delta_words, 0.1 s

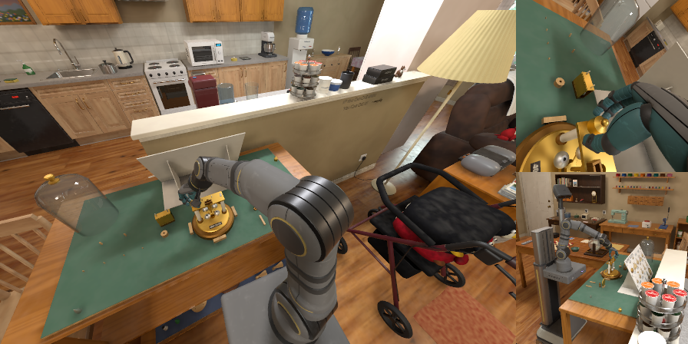R -230 497 371, 2 100 -1, -93 2 37, 27, tips 13 19 104, 20 59 105, 5 59 105. Base. Camera 660, 0 68 73, 100 0 0

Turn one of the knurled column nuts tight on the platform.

R left 2 up 1 away 2 ccw 29 tipleft 1 close 9t500505500i500496500m500496500 B500500500
